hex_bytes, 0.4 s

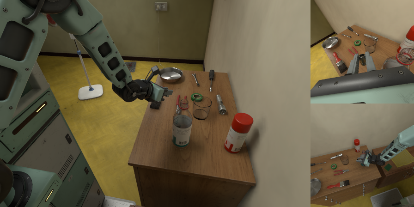R 40 431 602, 66 48 58, 67 -4 -74, 20. Camera 679, -2 64 77, 100 3 0

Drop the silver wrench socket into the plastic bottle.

97E9EB6D7790B76869E05
